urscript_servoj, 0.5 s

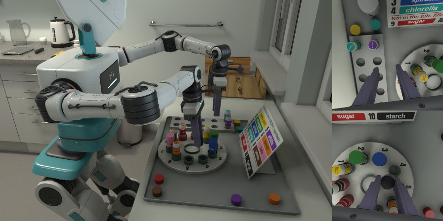R joints 101 21 -96 95 -89 86 -96, 485 -57 99, 15 -2 -99, -17 -98 0, 32. L joints 105 26 -102 72 -75 89 -131, 553 158 121, -1 -1 -100, 8 -100 1, 41. Torso joints 256. Base. Camera 490 -912 642, -13 89 -44, 99 14 -1
servoj([1.7629, 0.3655, -1.6700, 1.6644, -1.5511, 1.5054, -1.6733]) # right
rq_move(191) # right
servoj([1.8322, 0.4497, -1.7830, 1.2631, -1.3097, 1.5519, -2.2779]) # left
rq_move(174) # left
set_torso([0.256])
set_base([0.000, 0.000, 0.0000])

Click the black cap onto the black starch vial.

servoj([1.8038, 0.0493, -1.6314, 1.4416, -1.4871, 1.5466, -1.5822]) # right
rq_move(211) # right
servoj([1.7738, 0.4494, -1.7948, 0.9295, -1.3402, 1.5761, -2.5178]) # left
set_base([0.000, 0.000, -0.0001])
